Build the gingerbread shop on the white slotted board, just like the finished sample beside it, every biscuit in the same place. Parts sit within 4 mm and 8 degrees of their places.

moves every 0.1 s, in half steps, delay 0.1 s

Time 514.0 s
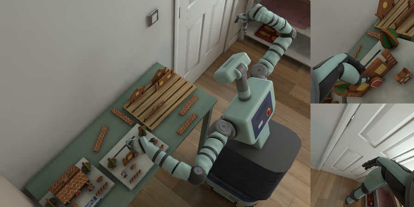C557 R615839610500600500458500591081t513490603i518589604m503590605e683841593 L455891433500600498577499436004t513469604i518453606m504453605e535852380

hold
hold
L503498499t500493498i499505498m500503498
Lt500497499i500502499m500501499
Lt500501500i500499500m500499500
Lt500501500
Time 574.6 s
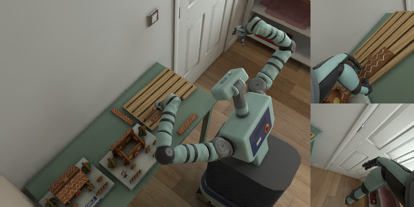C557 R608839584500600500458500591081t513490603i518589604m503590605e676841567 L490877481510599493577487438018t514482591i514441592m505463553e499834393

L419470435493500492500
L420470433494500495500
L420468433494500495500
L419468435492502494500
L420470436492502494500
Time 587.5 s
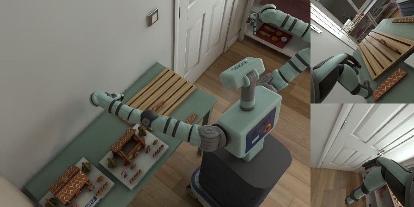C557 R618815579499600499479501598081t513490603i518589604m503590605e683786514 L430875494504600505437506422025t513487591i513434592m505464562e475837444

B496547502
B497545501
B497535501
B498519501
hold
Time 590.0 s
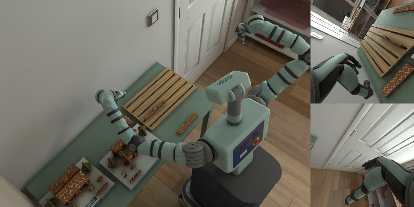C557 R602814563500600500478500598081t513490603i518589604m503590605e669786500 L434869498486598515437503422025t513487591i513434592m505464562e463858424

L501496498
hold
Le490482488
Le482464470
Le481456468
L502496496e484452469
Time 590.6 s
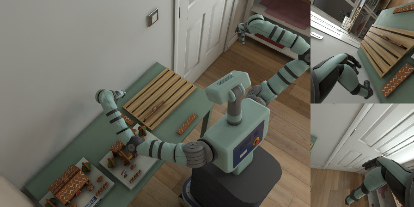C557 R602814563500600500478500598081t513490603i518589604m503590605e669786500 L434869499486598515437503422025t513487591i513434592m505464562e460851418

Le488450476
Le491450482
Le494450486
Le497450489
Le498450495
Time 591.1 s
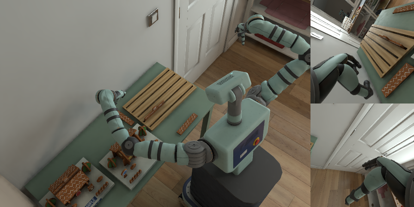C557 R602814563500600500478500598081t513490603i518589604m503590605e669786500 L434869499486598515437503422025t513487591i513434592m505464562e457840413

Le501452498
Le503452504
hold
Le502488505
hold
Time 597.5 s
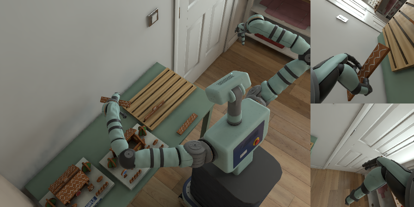C557 R602814563500600500478500598081t513490603i518589604m503590605e669786500 L429867494476592532484528405017t514482591i514441592m505463553e458827389

L502514496
hold
L503498499500500500500
L503496499
B500500501
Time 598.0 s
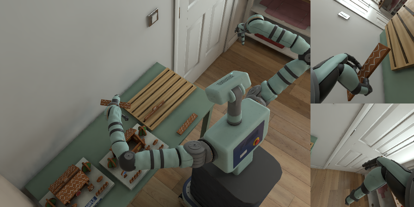C557 R602814563500600500478500598081t513490603i518589604m503590605e669786500 L429870494475591533486530406017t514482591i514441592m505463553e458828389

B496495509
B489485523
B482475538
B477467550
B472460560
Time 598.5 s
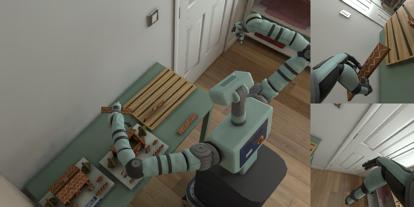C557 R598814564500600500467500595081t513490603i518589604m503590605e673786509 L434870477472591530497530405017t514482591i514441592m505463553e475828376

B470456566
B470455568
B471457565
B474463557
B479470547
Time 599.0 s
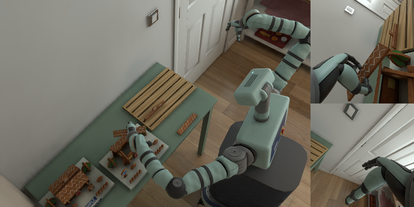C557 R593814568500600500447500585081t513490603i518589604m503590605e676786529 L452870446466591523518530406017t514482591i514441592m505463553e510828358

B485479533
B492489517
hold
hold
hold
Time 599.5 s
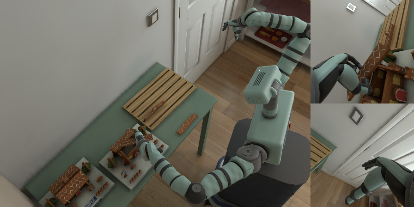C557 R589814569500600500440500580081t513490603i518589604m503590605e676786539 L459870435464591520526530408017t514482591i514441592m505463553e529829352

hold
hold
hold
hold
hold
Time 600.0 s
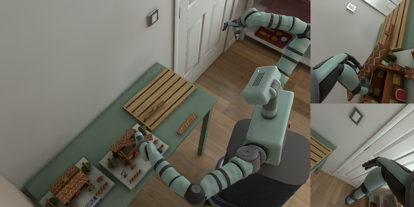C557 R590814569500600500440500580081t513490603i518589604m503590605e677786539 L460870436464591520526530408017t514482591i514441592m505463553e529828352

L501484498502498501500
L502470496504494502500
L501474494508482502500
L500486491512472504500
L499496488513470505500
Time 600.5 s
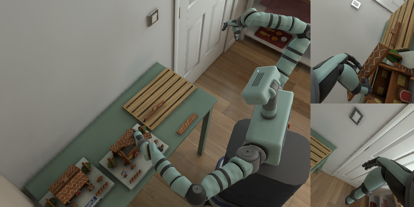C557 R590814569500600500440500580081t513490603i518589604m503590605e677786539 L459866434460589520537536414017t514482591i514441592m505463553e531824350

L499504488516470504500
L500508491516470504500
L498512490515470506500
L498520490515470506500
L498532490515470506500
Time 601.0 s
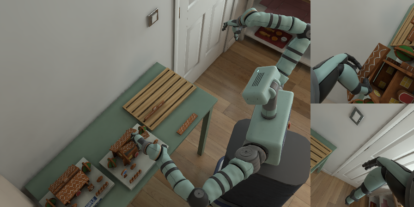C557 R590814569500600500440500580081t513490603i518589604m503590605e677786539 L458869432452585520555547431017t514482591i514441592m505463553e532829347

L497550492513474505500
L498564495509482505500
L501554498
L501534498502498501500e497524505
L503516499e497510505
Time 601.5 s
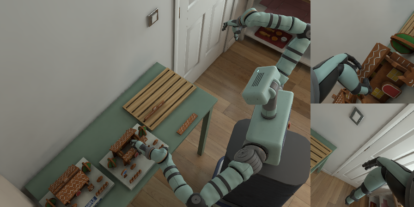C557 R590814569500600500440500580081t513490603i518589604m503590605e677786539 L457883430446582518564554446017t514482591i514441592m505463553e532845346

Le498504504
hold
hold
L499500502498498499500
L496504503
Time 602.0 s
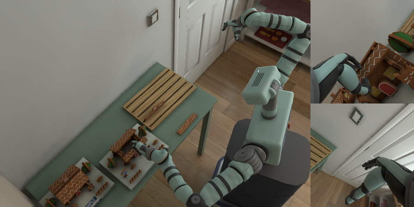C557 R590814569500600500440500580081t513490603i518589604m503590605e677786539 L457884430446582518564554446017t514482591i514441592m505463553e532845346

L495506504
L497506505
L498504504500498500500
L499502502
hold
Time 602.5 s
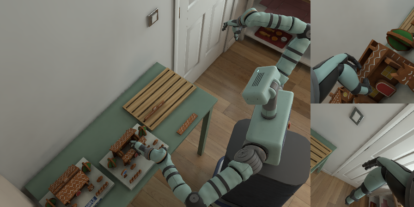C557 R590814569500600500440500580081t513490603i518589604m503590605e677786539 L455887431446583517565553446017t514482591i514441592m505463553e531847349

L502498501i500505499m500500499
Lt500499500i500502500m500500499
Lt500501500i500499500m500500501
L501498498t500502500m500500501
Lt500502500i500498500
Lt500503500i500498500
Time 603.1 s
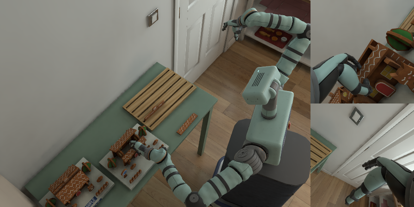C557 R590814569500600500440500580081t513490603i518589604m503590605e677786539 L455887432446583517565553446020t514484591i514439592m505463554e531848349

Lt500503500i500497500
hold
Li500498500
hold
L503496499t499501500i499498500m500500502
L508488497m500501505
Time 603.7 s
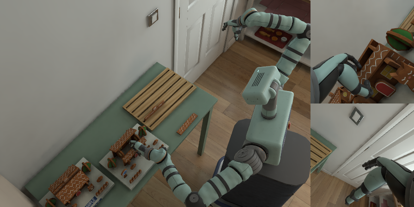C557 R590814569500600500440500580081t513490603i518589604m503590605e677786539 L455887431446583517565553446025t514487591i514436592m505463554e531847349

L514476498m500500505
L521460507499500497500m500500505
L532452517499502493500m500500504
L553474537497502489500
L574502552493502483500m500500502
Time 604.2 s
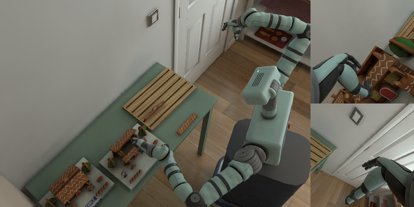C557 R590814569500600500440500580081t513490603i518589604m503590605e677786539 L460880433448584517566552446026t513487591i513435592m505463560e531842347

L581516558492502480500e479502532
L581520560493502483500e475506539
L582520558493502483500
L582520558494502481500
L582518558494502481500
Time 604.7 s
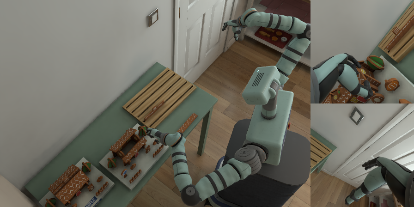C557 R590814569500600500440500580081t513490603i518589604m503590605e676786539 L482885449463592512573537442026t513487591i513435592m505463562e526844356

L582520558494502481500
L581520558494502481500
L582520558494502481500e481518576
L582520558493502483500e484512579
L581520558493502483500
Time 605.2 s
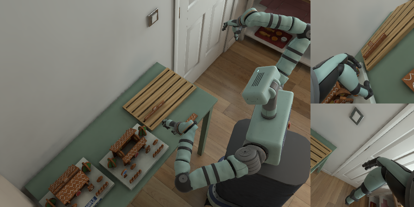C557 R590814569500600500440500580081t513490603i518589604m503590605e677786539 L505891465480598507577520439026t513487591i513435592m505463562e519850374

L581520558494502481500
L579522557494502481500
L569532549495502484500
L555540537496502487500
L533538519
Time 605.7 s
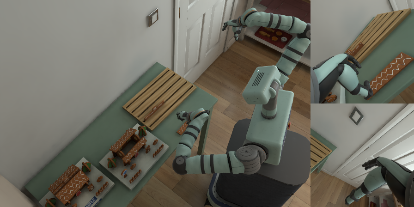C557 R590814569500600500440500580081t513490603i518589604m503590605e677786539 L527899481496600501578503437026t513487591i513435592m505463562e518855396

L513530505
L504516497
hold
hold
hold
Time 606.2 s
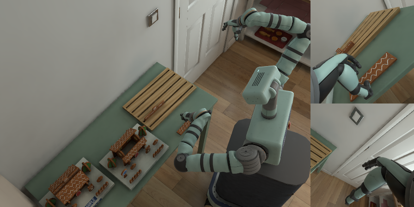C557 R590814569500600500440500580081t513490603i518589604m503590605e677786539 L531906484499600500577500437026t513487591i513435592m505463562e520860400

hold
hold
L500496496
hold
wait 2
L501506498
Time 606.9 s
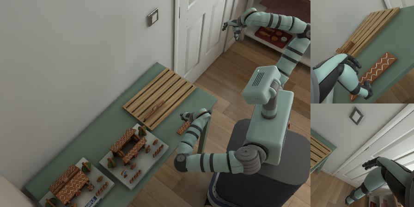C557 R590814569500600500440500580081t513490603i518589604m503590605e677786539 L531906484499600500577500437026t513487591i513435592m505463562e520860400

L502514496501500498500
L504520497
L504522497
L501520498500502500500
L501516498
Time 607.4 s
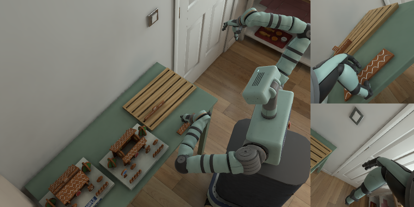C557 R590814569500600500440500580081t513490603i518589604m503590605e677786539 L531911484500600500577500437026t513487591i513435592m505463562e521863399

L501508498500500500500
hold
hold
Lt501497500i501503500
Lt501495500i501505500
hold
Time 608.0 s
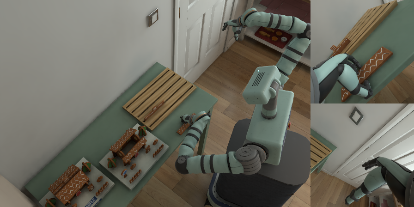C557 R590814569500600500440500580081t513490603i518589604m503590605e677786539 L531913484500600500577500436023t513485591i514437591m505463562e522865399

L502498496i500505500
Li500505500
Lt500501500i499500500
Lt500500499i500501499
Lt500497499i501503499m500500498
Lt500495498i501505498m500500497
L501490498
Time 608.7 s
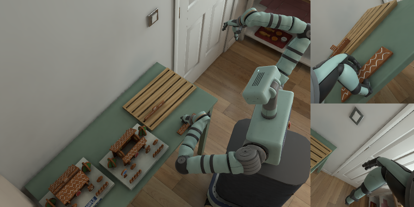C557 R590814569500600500440500580081t513490603i518589604m503590605e677786539 L531913484500600500577500436019t513483590i514441591m505463561e522865399

L501480498t501494499i501507499m500500497
L501472498
L499466497m500500497
L486450488502500501500t500494498i501507498
L469436477503500504500m500500497
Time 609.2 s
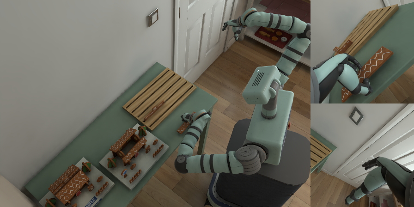C557 R590814569500600500440500580081t513490603i518589604m503590605e677786539 L531908484500600500577500436017t514482591i514441592m505463557e521862399

L445442463505500507500e486456448
L426454451507500508500
L417458443509500509500t500495498m500500498
L415460442508500511500
L414462444508500511500
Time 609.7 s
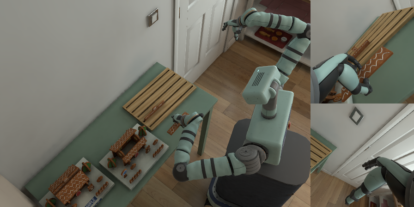C557 R590814569500600500440500580081t513490603i518589604m503590605e677786539 L512893472493600506577509436017t514482591i514441592m505463554e519851378

L416462445508500511500
L416462445508500511500
L414462444509500509500
L414464444509498509500
L416462445508498511500
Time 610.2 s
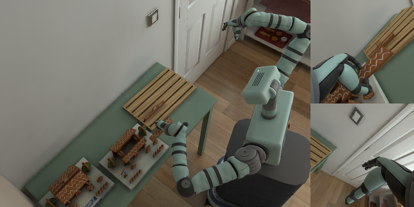C557 R590814569500600500440500580081t513490603i518589604m503590605e677786539 L487883457484598514575521437017t514482591i514441592m505463553e523844361

L416462445508500511500
L416462445510500512500
L417462443510500512500
L419466444508500511500e507482486
L426488451507498508500
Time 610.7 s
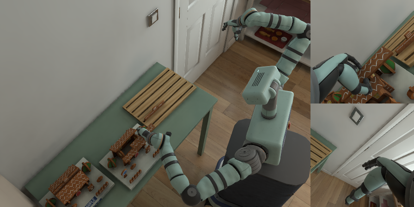C557 R590814569500600500440500580081t513490603i518589604m503590605e677786539 L463874442475594522572533440017t514482591i514441592m505463553e527839353

L439510462507498508500
L465524477
L491530491501500503500
L503518499
hold
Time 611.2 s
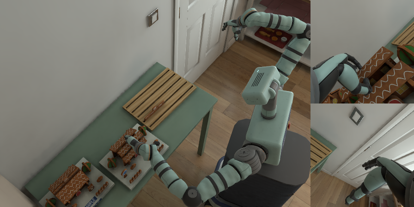C557 R590814569500600500440500580081t513490603i518589604m503590605e677786539 L452878435470592525571539441017t514482591i514441592m505463553e528842353

hold
hold
hold
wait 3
L504496502
hold
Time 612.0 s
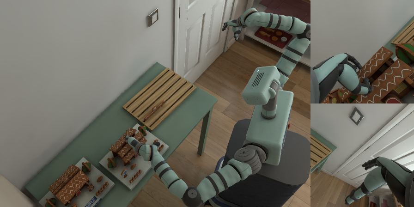C557 R590814569500600500440500580081t513490603i518589604m503590605e677786539 L452879435470592525571539441017t514482591i514441592m505463553e528842353

hold
hold
L500502500
L500506500502500501500
L499508502
L498508504
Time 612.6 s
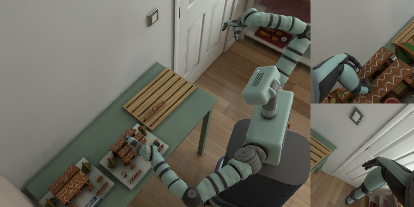C557 R590814569500600500440500580081t513490603i518589604m503590605e677786539 L451880436470592525571539442017t514482591i514441592m505463553e527844353

L499506502
L499502502
L500500500
Lt500496499i501506497m500499500
L503500499t500499500i500502500m500499500
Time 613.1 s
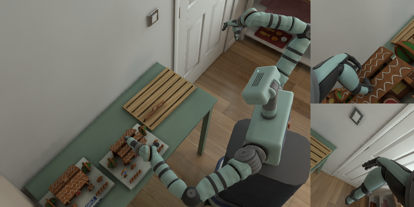C557 R590814569500600500440500580081t513490603i518589604m503590605e677786539 L451882436470592526571540442017t514482591i514441592m505463553e527845354

Lt500501500i500499500m500501500
Lt500502500m500501500
Lt500502500i500498500
Lt500503500i500498500
Lt500504500i500496500
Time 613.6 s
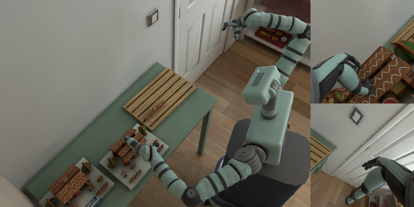C557 R590814569500600500440500580081t513490603i518589604m503590605e677786539 L451882436470592526571540442020t514484591i514439592m505463553e527845354

Lt499502500i499496500m500500501
Lm500500502
Li500499500m500500503
L503494499t500499500m500500504
L505484496t500499499m500500505
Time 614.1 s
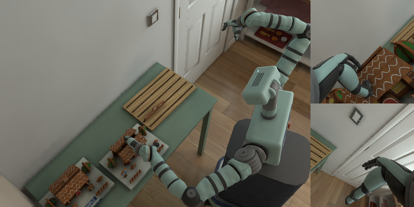C557 R590814569500600500440500580081t513490603i518589604m503590605e677786539 L451882436470592526571539442025t513487591i514435592m505463555e527845354

L507470495i500501499m500500505
L510448503m500500504
L512430515498500499500m500500503
L523432543494502495500
L534448574491502491500
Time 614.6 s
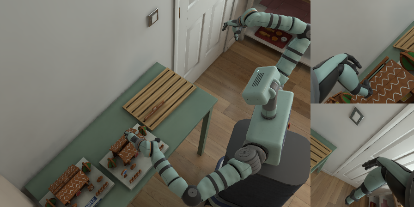C557 R590814569500600500440500580081t513490603i518589604m503590605e677786539 L453870438471592524571538441023t513486590i514436591m505464562e527840354

L541476591490502488500
L544500597489502487500
L543508599489502487500e472494585
L544510597489502487500
L547510596490502488500
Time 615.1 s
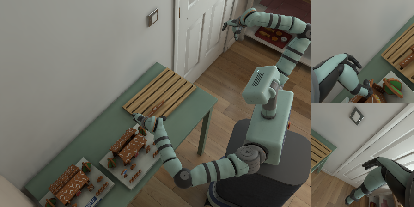C557 R590814569500600500440500580081t513490603i518589604m503590605e677785539 L465868467484598514574522436023t513486590i514436591m505464562e518836377

L548512599490502488500
L546512598488502489500
L544516597489502487500
L542524592490502488500
L540538584491502491500
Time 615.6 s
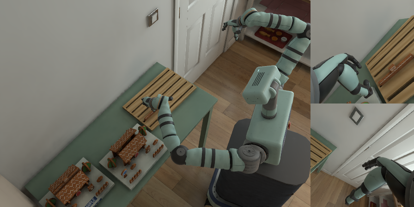C557 R590814569500600500440500580081t513490603i518589604m503590605e677786539 L478874494496600503574505433023t513486590i514436591m505464562e517837405

L530558563495502493500
L520572540497500496500
L510560516498500499500
L504540502
L501518498
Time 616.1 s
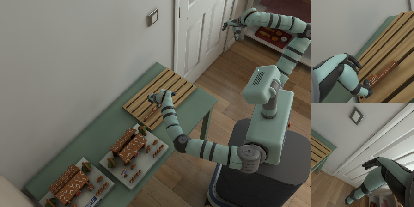C557 R590814569500600500440500580081t513490603i518589604m503590605e677785539 L483890504500600499574499433023t513486590i514436591m505464562e520844417

hold
L502498496
hold
hold
Lt501501503i499497505m500500504
Lt502507510i500489511m499497517
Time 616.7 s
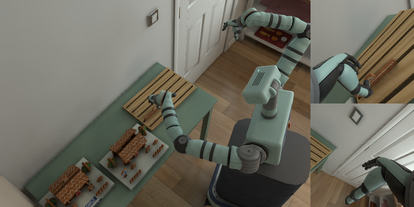C557 R590814569500600500440500580081t513490603i518589604m503590605e677786539 L483891505500600499574500433023t513486590i514436591m505464562e521845417

Lt501516514i502481513m498480536
Lt499522510i503479508m498454538
Lt499517504i504487502m499455525
Lt499509500i503495500m500466509
Lt499504499i502499500m500483500
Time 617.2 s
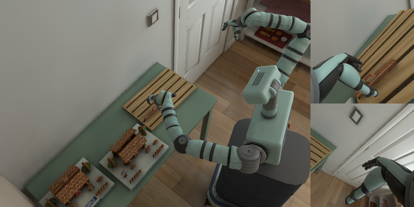C557 R590814569500600500440500580081t513490603i518589604m503590605e677786539 L483891504500600499574500433078t513508604i516412604m503422606e521845417

hold
hold
Lt500498501i500503501m500502500
Lt500492501i500507500m500509500
Lt500488501i500511500m500512500
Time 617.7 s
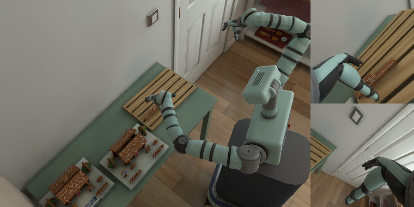C557 R590814569500600500440500580081t513490603i518589604m503590605e677786539 L483891504500600499574500433081t513510603i518414605m503411605e521845417

Lt500489501i500510500m500512500
Lt500491500i500510499m500512500
Lt500495499i500511500m500512500
Lt500497498i500511500m500512500
Lt500493499i500512500m500512500
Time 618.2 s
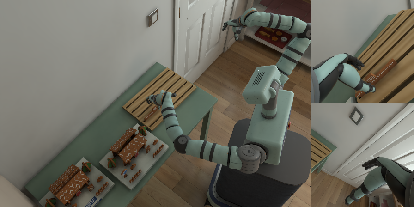C557 R590814569500600500440500580081t513490603i518589604m503590605e677786539 L483891504500600499574500433053t513495605i517430605m503429605e521845417

Lt500489500i500511500m500511500
Lt500489500i500506500m500505500
Lt500489500i500504500m500504500
Lt500500499
Lt500497499i500505499m500504499
